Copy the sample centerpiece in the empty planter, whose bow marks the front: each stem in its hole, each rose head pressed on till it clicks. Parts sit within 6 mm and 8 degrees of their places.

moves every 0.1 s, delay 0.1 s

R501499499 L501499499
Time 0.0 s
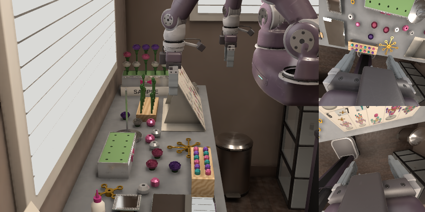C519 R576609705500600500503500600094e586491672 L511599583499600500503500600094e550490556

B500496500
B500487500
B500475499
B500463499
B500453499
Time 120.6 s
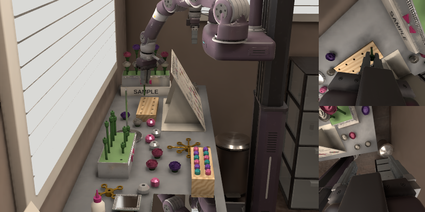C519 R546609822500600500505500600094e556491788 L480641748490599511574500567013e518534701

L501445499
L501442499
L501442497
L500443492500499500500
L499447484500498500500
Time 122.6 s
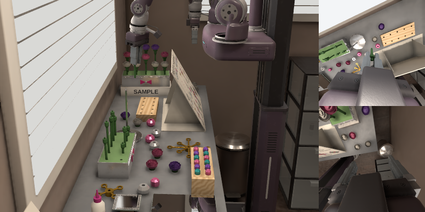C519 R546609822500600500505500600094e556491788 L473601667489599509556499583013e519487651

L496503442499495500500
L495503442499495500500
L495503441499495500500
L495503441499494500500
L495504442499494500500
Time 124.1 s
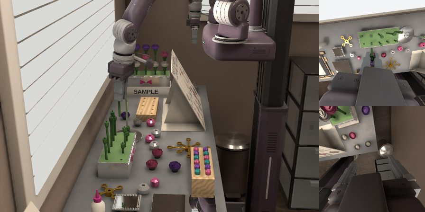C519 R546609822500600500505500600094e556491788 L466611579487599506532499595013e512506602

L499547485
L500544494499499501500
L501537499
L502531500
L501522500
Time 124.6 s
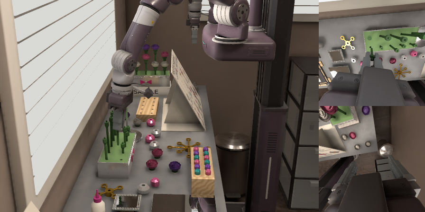C519 R546609822500600500505500600094e556491788 L465633574487599505530499595013e508524597

L501515500
L501507500
L501502500
hold
hold
hold
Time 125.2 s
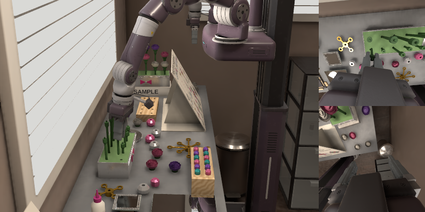C519 R546609822500600500505500600094e556491788 L465639574487599504530500595013e507527597

L505503497
L509506495
L508506496
L504504498
L501504500
L500505500
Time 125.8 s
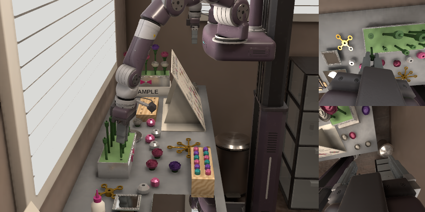C519 R546609822500600500505500600094e556491788 L468642572487599505530500595013e508529595

L501507500
L501508500
L501505500
hold
L501500500
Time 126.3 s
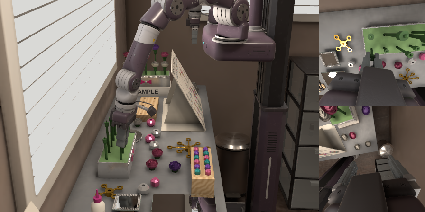C519 R546609822500600500505500600094e556491788 L467645572487599504530500595013e507532595

hold
L501500500
L501506500499500500500
L501513500
L500518500
L500521500
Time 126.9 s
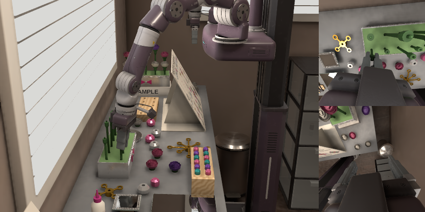C519 R546609822500600500505500600094e556491788 L467649572487599504530500595013e507537595

L501517500
L501510500499500500519
L501504500
hold
hold
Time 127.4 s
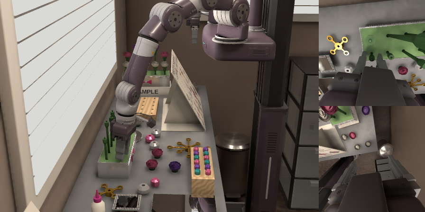C519 R546609822500600500505500600094e556491788 L467656573487599503530501595032e506542595

hold
L501499500
hold
hold
L502494500
L502488500
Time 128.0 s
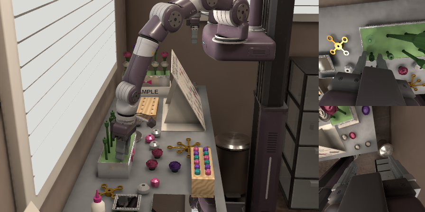C519 R546609822500600500505500600094e556491788 L468655573487599503530501595032e506541595

L503481499
L504474500
L503466502
L502463508501500499527
L503464522500501499500
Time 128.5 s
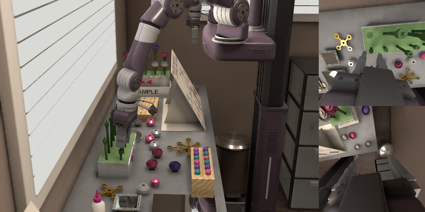C519 R546609822500600500505500600094e556491788 L468641574487599503530501595053e508527597

L504467536500503498500
L504475546500504498500
L504482551500504498500
L505487553500504498500
L505487553500504498500
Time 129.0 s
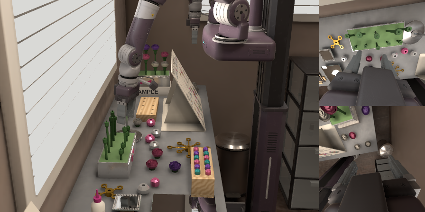C519 R546609822500600500505500600094e556491788 L470628597490599502536502593059e507511612

L505487552500504498500
L504486552500504498500
L504487552500504498500
L505487553500504498500
L505487553501504498500
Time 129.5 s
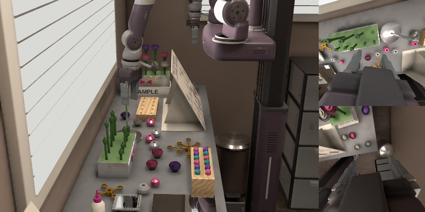C519 R546609822500600500505500600094e556491788 L471622625493600501542502591059e506502630

L505487552501504498500
L505487552500504497500
L504487552500504498500
L504487552500504498500
L504487552500504498500
